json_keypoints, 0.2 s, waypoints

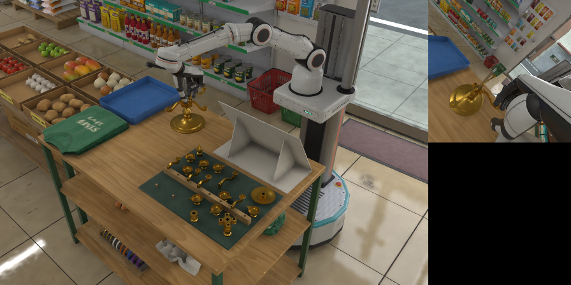R 607 -274 1064, -5 5 -100, -96 -29 4, 29, tips 21 42 176, 33 91 178, 9 92 178, -14 57 94, -30 56 84. Base. Camera 1680 960 2041, -56 -56 -61, -70 71 -1
{"arm": {"points": [613.6, -280.6, 1183.8, 630.4, -267.0, 1063.3, 583.8, -281.3, 1065.1], "thumb": [20.8, 41.5, 176.5], "index": [33.3, 91.2, 178.1], "middle": [9.0, 91.8, 177.7], "ring": [-14.3, 56.7, 93.6], "little": [-30.2, 55.5, 84.2]}, "base": [0.0, 0.0, 0.000]}

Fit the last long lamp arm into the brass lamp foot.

{"arm": {"points": [635.9, -244.3, 1181.0, 652.1, -231.2, 1060.3, 608.0, -252.2, 1062.0], "thumb": [20.9, 41.3, 176.5], "index": [33.2, 91.4, 178.1], "middle": [8.9, 92.0, 177.7], "ring": [-14.4, 57.7, 92.7], "little": [-29.7, 55.6, 83.9]}, "base": [0.0, -0.2, 0.000]}
